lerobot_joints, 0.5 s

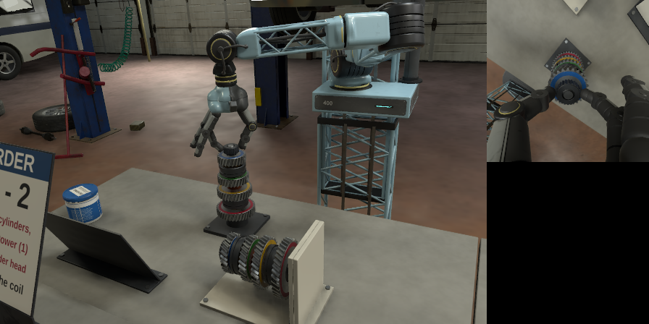R joints -33 72 -90 102 -108 -86 165, 683 -199 1198, 0 -1 -100, 58 -81 1, 42, tips 0 -33 176, 30 99 175, 0 32 178, -30 108 171. Torso joints 695. Base. Camera 1665 371 1628, -81 -44 -40, -45 89 -7
{"j1.pos": -32.7, "j2.pos": 71.9, "j3.pos": -90.3, "j4.pos": 102.4, "j5.pos": -108.2, "j6.pos": -86.0, "j7.pos": 165.2, "grip.pos": 28, "thumb_x.pos": 0.0, "thumb_y.pos": -33.5, "thumb_z.pos": 175.7, "index_x.pos": 30.3, "index_y.pos": 99.3, "index_z.pos": 175.0, "middle_x.pos": 0.0, "middle_y.pos": 32.1, "middle_z.pos": 178.3, "ring_x.pos": -30.3, "ring_y.pos": 107.6, "ring_z.pos": 170.6, "t1.pos": 694.8, "forward.pos": 0.0, "left.pos": 0.0, "turn_left.pos": 0.0}

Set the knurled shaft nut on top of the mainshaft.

{"j1.pos": -32.6, "j2.pos": 69.1, "j3.pos": -87.8, "j4.pos": 102.7, "j5.pos": -109.9, "j6.pos": -83.2, "j7.pos": 137.0, "grip.pos": 35, "thumb_x.pos": 0.0, "thumb_y.pos": -38.8, "thumb_z.pos": 175.7, "index_x.pos": 30.3, "index_y.pos": 113.3, "index_z.pos": 166.5, "middle_x.pos": 0.0, "middle_y.pos": 37.8, "middle_z.pos": 177.6, "ring_x.pos": -30.3, "ring_y.pos": 114.6, "ring_z.pos": 165.6, "t1.pos": 694.6, "forward.pos": 0.0, "left.pos": 0.0, "turn_left.pos": 0.0}
